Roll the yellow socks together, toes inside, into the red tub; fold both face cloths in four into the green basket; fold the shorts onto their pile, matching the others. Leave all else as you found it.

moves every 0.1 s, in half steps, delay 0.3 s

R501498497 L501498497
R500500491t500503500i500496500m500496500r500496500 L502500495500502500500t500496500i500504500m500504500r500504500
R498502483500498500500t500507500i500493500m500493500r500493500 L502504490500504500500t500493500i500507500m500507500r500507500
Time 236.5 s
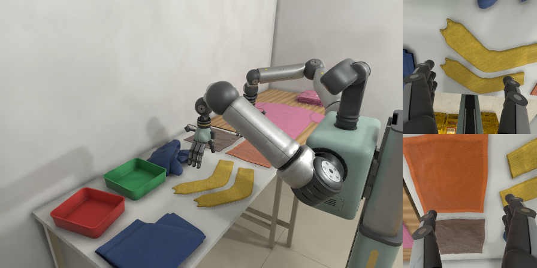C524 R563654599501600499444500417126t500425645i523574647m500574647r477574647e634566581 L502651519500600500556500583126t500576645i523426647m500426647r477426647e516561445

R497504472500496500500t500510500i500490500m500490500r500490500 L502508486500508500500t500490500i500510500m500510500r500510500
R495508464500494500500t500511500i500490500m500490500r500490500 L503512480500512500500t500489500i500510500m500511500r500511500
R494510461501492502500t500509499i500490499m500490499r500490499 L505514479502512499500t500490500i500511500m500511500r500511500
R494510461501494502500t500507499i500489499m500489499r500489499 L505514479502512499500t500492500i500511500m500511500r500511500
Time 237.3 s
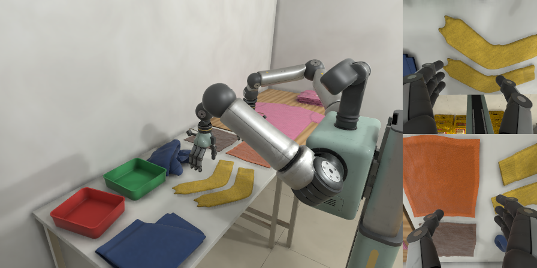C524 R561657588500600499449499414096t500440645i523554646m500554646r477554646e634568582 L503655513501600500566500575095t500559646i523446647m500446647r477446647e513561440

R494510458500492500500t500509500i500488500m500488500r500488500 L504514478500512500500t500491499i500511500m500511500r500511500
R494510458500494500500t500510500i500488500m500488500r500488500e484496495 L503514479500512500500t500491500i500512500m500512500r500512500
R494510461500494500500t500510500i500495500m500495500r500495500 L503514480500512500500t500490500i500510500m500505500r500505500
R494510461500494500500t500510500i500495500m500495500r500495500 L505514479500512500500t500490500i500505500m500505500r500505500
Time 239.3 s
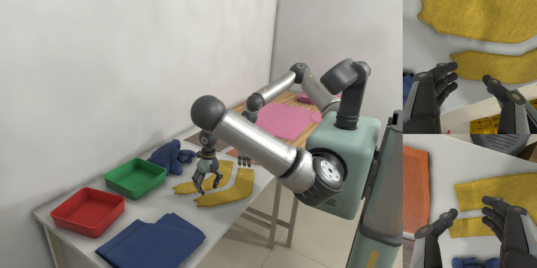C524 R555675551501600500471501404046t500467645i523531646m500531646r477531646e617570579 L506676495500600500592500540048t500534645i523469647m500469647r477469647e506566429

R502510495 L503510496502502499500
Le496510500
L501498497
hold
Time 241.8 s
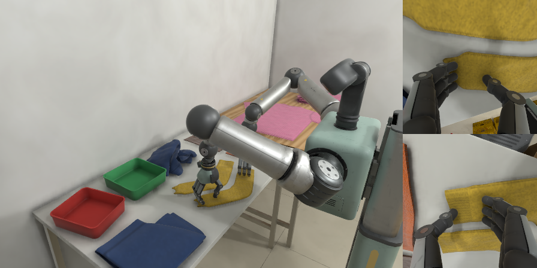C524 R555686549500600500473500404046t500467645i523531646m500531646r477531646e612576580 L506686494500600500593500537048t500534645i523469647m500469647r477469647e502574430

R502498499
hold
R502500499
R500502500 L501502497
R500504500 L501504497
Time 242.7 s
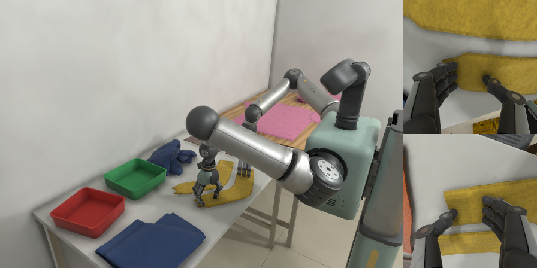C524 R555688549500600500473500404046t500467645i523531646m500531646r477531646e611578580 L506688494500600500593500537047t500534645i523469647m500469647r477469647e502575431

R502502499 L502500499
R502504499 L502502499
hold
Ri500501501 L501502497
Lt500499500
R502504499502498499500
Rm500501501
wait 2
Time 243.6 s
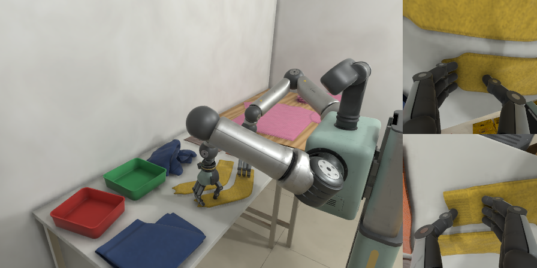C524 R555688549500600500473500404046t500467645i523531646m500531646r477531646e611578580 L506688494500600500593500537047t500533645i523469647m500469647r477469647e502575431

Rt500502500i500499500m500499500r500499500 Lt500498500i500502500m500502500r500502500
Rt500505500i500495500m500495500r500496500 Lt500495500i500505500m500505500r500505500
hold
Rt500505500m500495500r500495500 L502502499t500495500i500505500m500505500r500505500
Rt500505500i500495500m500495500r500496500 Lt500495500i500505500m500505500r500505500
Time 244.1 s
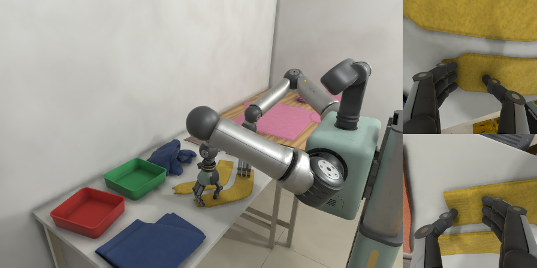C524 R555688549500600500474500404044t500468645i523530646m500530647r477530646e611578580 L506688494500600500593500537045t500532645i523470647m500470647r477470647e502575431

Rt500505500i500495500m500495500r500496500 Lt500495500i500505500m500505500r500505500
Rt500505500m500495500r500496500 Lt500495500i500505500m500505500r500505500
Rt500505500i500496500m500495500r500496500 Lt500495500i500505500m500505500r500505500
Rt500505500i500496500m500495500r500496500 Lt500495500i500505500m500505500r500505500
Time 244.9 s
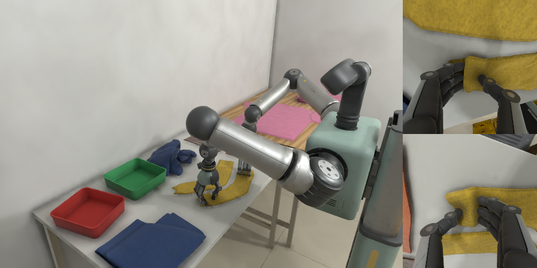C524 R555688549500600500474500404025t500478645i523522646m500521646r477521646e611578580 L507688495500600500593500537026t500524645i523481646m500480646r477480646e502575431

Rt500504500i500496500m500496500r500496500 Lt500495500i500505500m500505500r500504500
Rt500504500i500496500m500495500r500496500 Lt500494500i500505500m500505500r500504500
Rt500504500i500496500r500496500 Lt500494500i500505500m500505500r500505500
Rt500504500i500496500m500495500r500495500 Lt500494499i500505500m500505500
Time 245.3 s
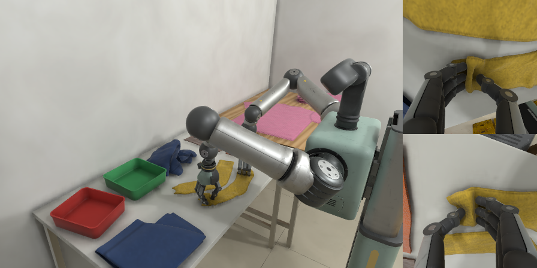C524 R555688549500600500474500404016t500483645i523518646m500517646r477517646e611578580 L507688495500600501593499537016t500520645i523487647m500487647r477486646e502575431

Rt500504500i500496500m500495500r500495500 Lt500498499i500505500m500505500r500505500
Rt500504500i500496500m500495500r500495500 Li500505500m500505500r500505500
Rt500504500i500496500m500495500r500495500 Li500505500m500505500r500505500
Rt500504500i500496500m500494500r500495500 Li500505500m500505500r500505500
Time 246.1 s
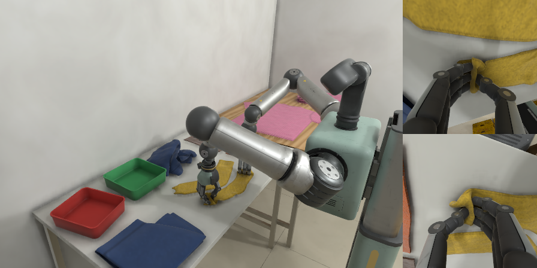C524 R555688549500600500474500404002t500490645i523512647m500510647r477509647e611578580 L507688495500600501593499537003t500517645i523498647m500497647r477496647e502575431

Rt500500499i500494500r500495500 Lt500475488i500511494m500512493r500510494
Rr500495499 Lt500474487i500511494m500513493r500510495
Ri500494499r500496499
Rt500501499i500498499r500498499 Lt500477488i500503498
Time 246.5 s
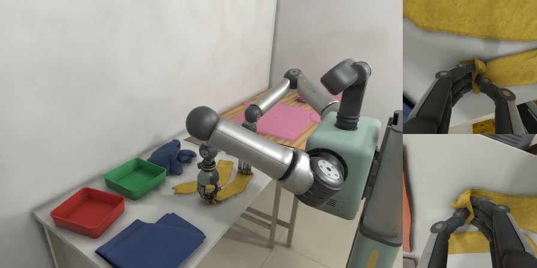C524 R555688549500600500474500404002t500492646i523508647m500511647r477504648e611578580 L507688495500600501593499537000t500515644i523504644m500497647r477502644e502575431

Rt500511496i500495497m500494498r500493497 Lm500516493r500502499
Rt500519490i500490495m500490495r500489494 Li500501500
Rt500525486i500487494m500486494r500486493
hold
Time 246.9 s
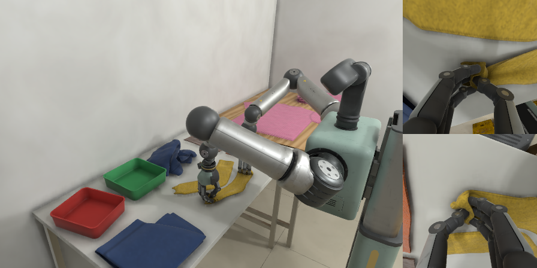C524 R555688549500600500474500404002t500491645i523505647m500510647r477502647e611578580 L507688495500600501593499537000t500513644i523510641m500495647r477508641e502575431

Rt500521487i500494497
hold
hold
hold
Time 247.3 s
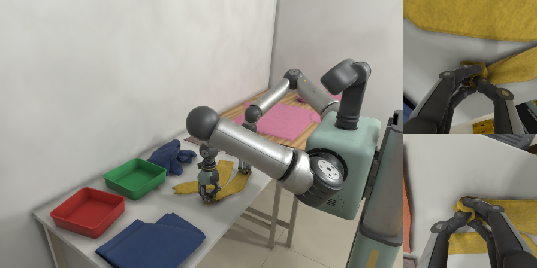C524 R555688549500600500474500404000t500495643i523495642m500513647r477497645e611578580 L507688495500600501593499537000t500513644i523510641m500495647r477508641e502575431

R502494499 L499492498
R500482500 L497482499
R498470501 L496470502i500502499m500518492
R495462503t500518489 L496462506
R489462505500502500500 L493462513t500480489
R480466510 L485468519
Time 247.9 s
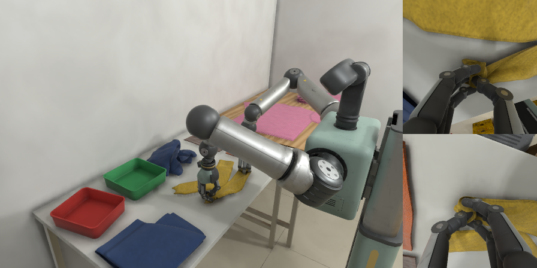C524 R555686549500600500474500404000t500497642i523495642m500514648r477496644e611577579 L506686495501600500593499537000t500510643i523510641m500494648r477508641e502574431

R473476514 L479476524498502501500
R470484515500502500500m500481492 L476484528r500502500
R472488516 L478490527500502500500m500520491
R474490515i500498499e483494488 L480492523
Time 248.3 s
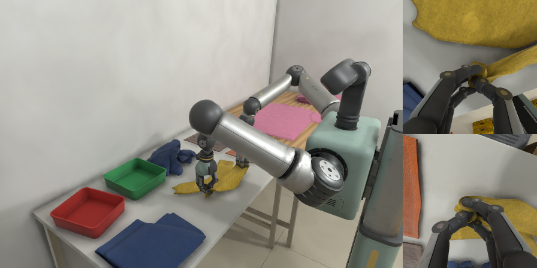C524 R551678551500600500473500404000t500499642i523494642m500515648r477495644e612573578 L504678499500600500593500537000t500509643i523511641m500493648r477509641e504570431

R479492511 L484492517
R486492507 L488494511
hold
L500498500
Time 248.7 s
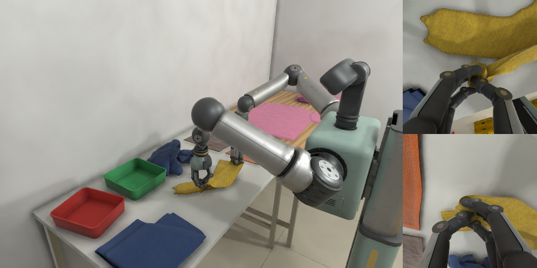C524 R544676555500600500472500404000t500499642i523493641m500515648r477493643e609572576 L498676505500600500593500536000t500509643i523511641m500493649r477510641e506570437

L502498499
hold
R499498498t500516490
R499498498500502500500
hold
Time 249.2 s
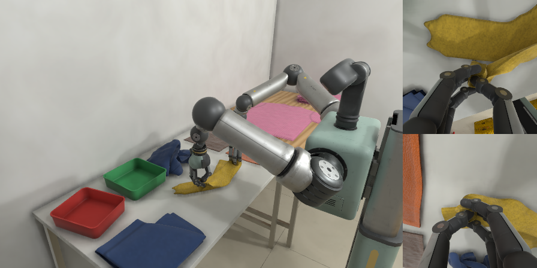C524 R543676555500600500472500404000t500499642i523493641m500515648r477493643e609572576 L497676506500600500593500536000t500509643i523511641m500493649r477510641e507570438

hold
hold
R498504501t500516490 L497502504
R491508505 L493508508
R484512508 L489512514
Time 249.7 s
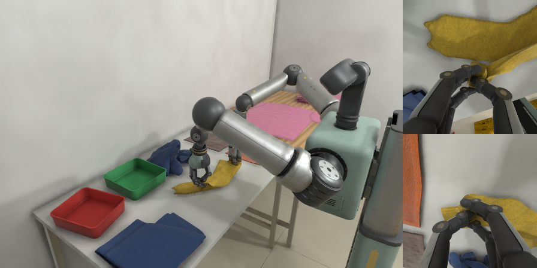C524 R543676555500600500472500404000t500499642i523493641m500515648r477493643e608572575 L497676506500600500593500536000t500509643i523511641m500493649r477510641e507570438

R479514508 L487514518
R479514508 L485514519
R480514510 L482514518
R479514513 L482512518
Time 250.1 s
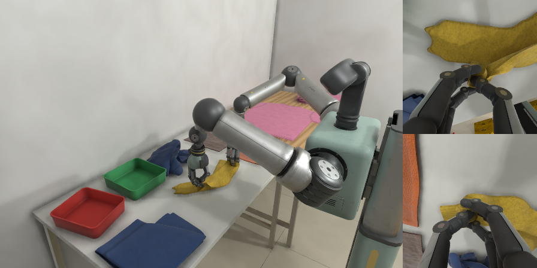C524 R540678556500600500472500404000t500500641i523493641m500516648r477491642e606573575 L495678509500600500593500536000t500509643i523511641m500493649r477510641e507572440

R479512513 L482512518501502502500
R479512513 L480512519
R480512514503502501500 L480512517500502500500
R482508514e483520497 L480510514
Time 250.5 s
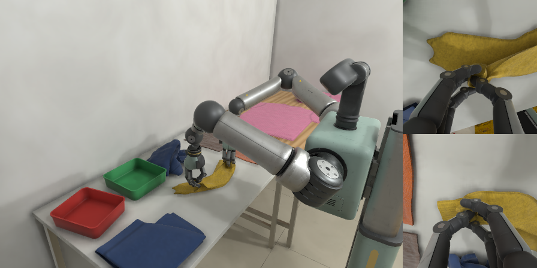C524 R535682560500600500472500404000t500501641i523493641m500516648r477490641e601577574 L491682514500600500594500535000t500508643i523511641m500493649r477510641e508576446

R483506511500502500500e485526501 L482506514
R488506508 L487504509
R492504506 L492504506
hold
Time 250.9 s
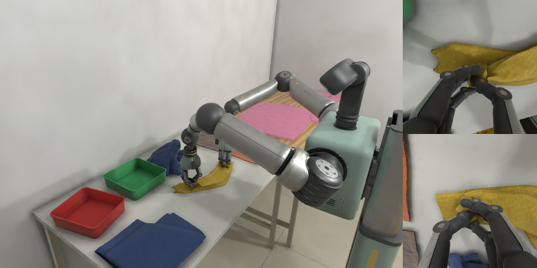C524 R531684562500600500471500404000t500501641i523493641m500516648r477490641e599579573 L486684517500600500594500534000t500508643i523511641m500493649r477510641e509579450

L500498500
hold
hold
hold
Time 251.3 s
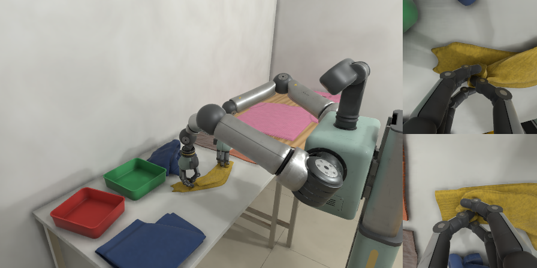C524 R529685564500600500470500405000t500501641i523493641m500516648r477490641e597581573 L485685519500600500594500534000t500508643i523511641m500493649r477510641e509580452

R501502497 L499502503500504500500
R501504497 L496504509500508500500
R501506497 L495506512500508500500
R501504497 L494506510500506500500
R503502496
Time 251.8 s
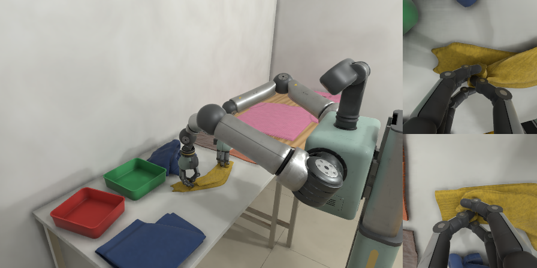C524 R529685564500600500470500405000t500501641i523493641m500516648r477490641e597582573 L484685519500600500594500533000t500508643i523511641m500493649r477510641e509581453

L500500500
L502498499
hold
Rt500514491 Lt500482490
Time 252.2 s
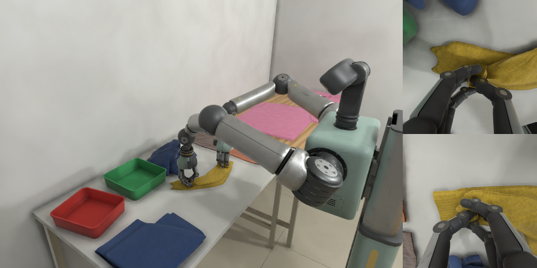C524 R529686563500600500470500405000t500501641i523493641m500516648r477490641e597582573 L483687521500600499596500529000t500508643i523511641m500493649r477510641e511582456

Rt500503496i500510503m500489495r500510503 Lt500492495i500490503m500509494r500490503
R501498502t500480503i500528506m500506498r500530506 L499498498t500513501i500469506m500488498r500470506
R502498504t500466504i500533506m500515499r500543506 L496498497t500527503i500457506m500478499r500458506
R504498504t500466504i500534503m500518499 L496498496t500530503m500479499r500463503
R504498503t500473502m500516500 L497498495m500482499r500478500
R504498503t500485501r500510500 L496498496t500511500i500489499m500488499r500489499
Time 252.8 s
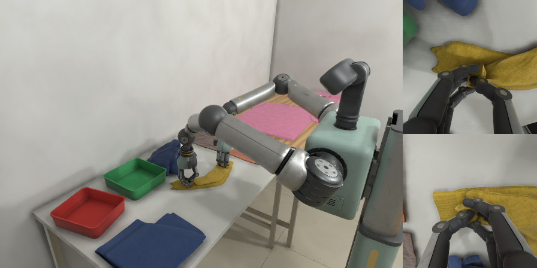C524 R529686564500600500470500405000t500499641i523501643m500516647r477498643e597582573 L483686521500600500596500529000t500508642i523502643m500491648r477502643e511582456

R502498504t500493500r500505499 Lr500496500
R502498504 L496500497m500496500r500498500
R504498503 L496498497i500499500
R504498503 L496498496
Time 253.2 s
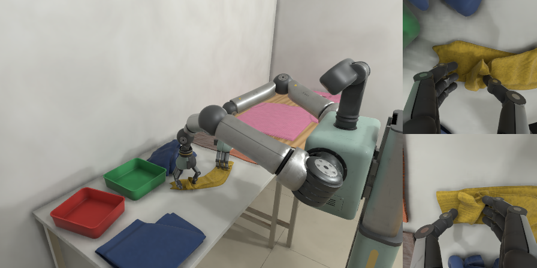C524 R530686565500600500470500405050t500466645i523533647m500534647r477533647e597582574 L482686521500600500596500529049t500535645i523468647m500469647r477467647e511582456

R502498504 L496498496
R503498505 L496498496
R504498504 L496498497
R504498503 L496498497
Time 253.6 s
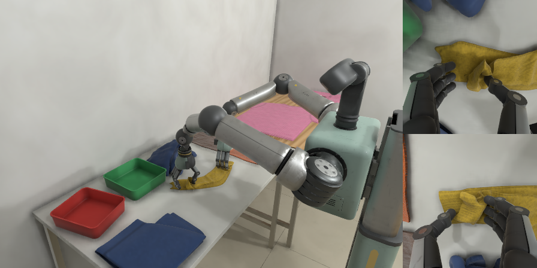C524 R530686566500600500470500405054t500463645i523535646m500535647r477535646e598582574 L481686521500600500596500529054t500537645i523465646m500465647r477465647e511583456

R504498503 L498498496
R504498503 L497498495
R502498504 L496498496
R502498504
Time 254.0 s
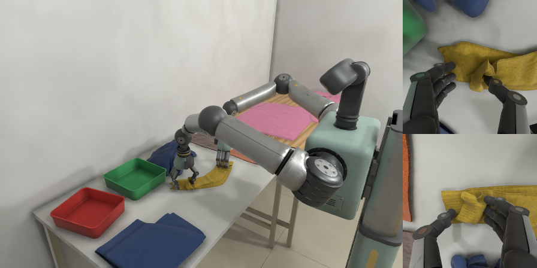C524 R530686567500600500470500405054t500463645i523535646m500535647r477535646e598582574 L479686521500600500596500529054t500537645i523465646m500465647r477465647e510583456

L499498498
R503498501
L501498497
hold
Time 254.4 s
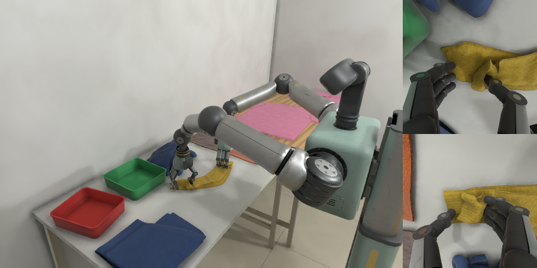C524 R531686568500600500470500405054t500463645i523535646m500535647r477535646e599582575 L478686520500600500596500529054t500537645i523465646m500465647r477465647e510583456

hold
R501486497 L501486497
R501472497 L501474497
R504466498 L503468496
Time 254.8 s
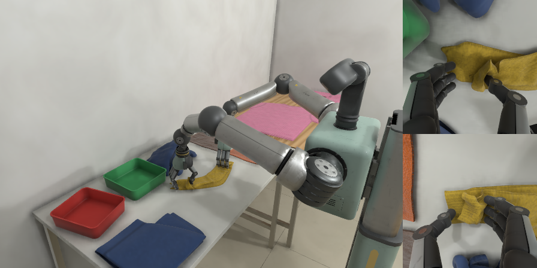C524 R531686569500600500470500405054t500463645i523535646m500535647r477535646e599582575 L478686520500600500596500529054t500537645i523465646m500465647r477465647e510583456

R503468496 L503468496
R501468497 L501468497
R501470497 L501472497
R501482497 L501484497
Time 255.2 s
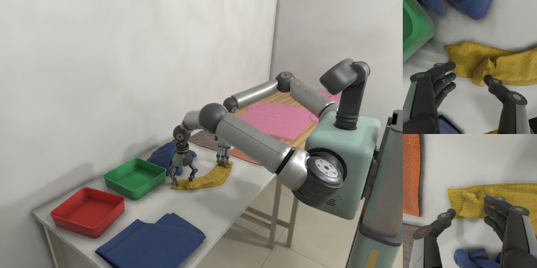C524 R531681569500600500470500405054t500463645i523535646m500535647r477535646e600580575 L478681520500600500596500529054t500537645i523465646m500465647r477465647e511580455

L502492499
hold
hold
hold
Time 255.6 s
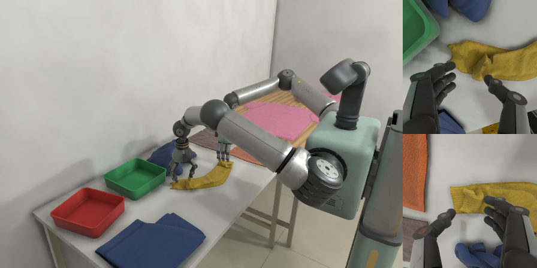C524 R531676568500600500470500405054t500463645i523535646m500535647r477535646e601577574 L478676520500600500596500529054t500537645i523465646m500465647r477465647e512577455

R504498498 L504498496 B501500500
R506498495 L506498495 B502500500
R508498494 L508500494 B504500500
R510498493 L509500491 B505500500
R512500492 L511498490 B507500500
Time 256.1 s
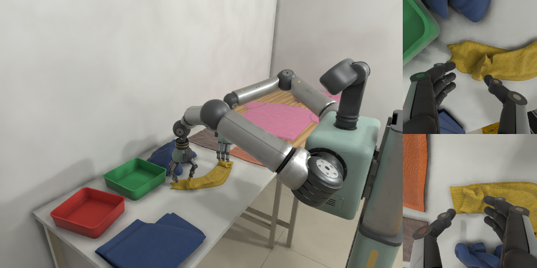C524 R531676568500600500470500405054t500463645i523535646m500535647r477535646e601577574 L478676520500600500596500529054t500537645i523465646m500465647r477465647e512577454

R514500488 L514498488 B509500500
R518498486 L518498486 B510500500
R520498486e511494504 L520498486 B511500500
R521498485e510492502 L520498483 B512500500
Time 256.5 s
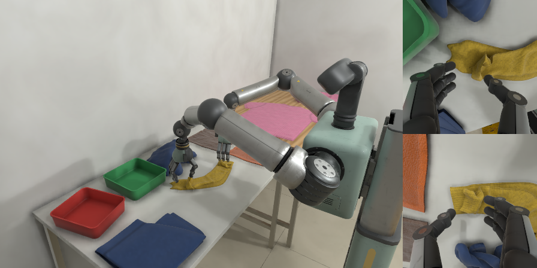C524 R531676568500600500470500405054t500463645i523535646m500535647r477535646e600577577 L478676520500600500596500529054t500537645i523465646m500465647r477465647e508576454

R523498484 L522498482 B513500500
R523498484 L524500481 B513500500
R526498480 L527500482 B514500500
R526498480 L529498481 B515500500
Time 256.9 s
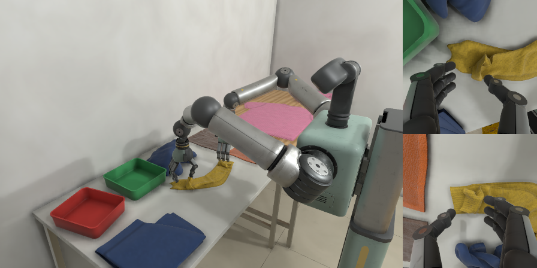C524 R531676568500600500470500405054t500463645i523535646m500535647r477535646e600576580 L478676520500600500596500529054t500537645i523465646m500465647r477465647e504574453

R529498481 L528498479 B516500500
R528500479 L526498480 B516500500
R528500479 L528498479 B517500500
R529498481 L528498479 B517500500
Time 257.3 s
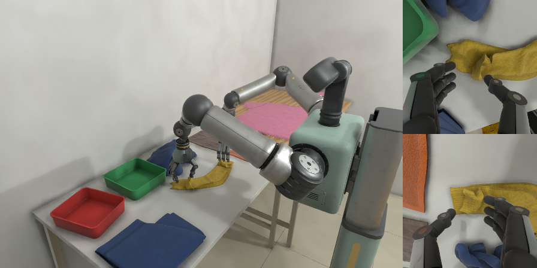C524 R531676568500600500470500405054t500463645i523535646m500535647r477535646e598575585 L479677520500600500596500529054t500537645i523465646m500465647r477465647e498572452

R529498481 L529500478 B516500500
R528498479 L528498479 B516500500
R528498479 L528498479 B516500500
R526498480 L526498480 B515500500
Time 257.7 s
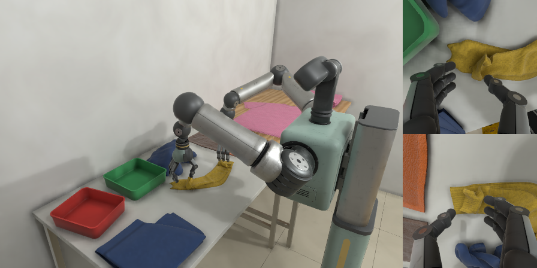C524 R531676568500600500470500405054t500463645i523535646m500535647r477535646e595575593 L478677520500600500596500529054t500537645i523465646m500465647r477465647e489570452

R523500484e510496502 L522500482 B514500500
R523498484e507494501 L523498484 B513500500
R523498484 L523498484 B512500500
R520498486 L520498486 B511500500
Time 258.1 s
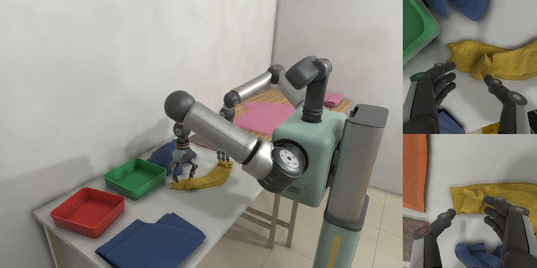C524 R531676568500600500470500405054t500463645i523535646m500535647r477535646e593575596 L478677520500600500596500529054t500537645i523465646m500465647r477465647e484569452

R518498486 L518498486 B510500500
R514498488 L514498488 B509500500
R512500489 L512500489 B508500500
R512498492 L512498492 B506500500
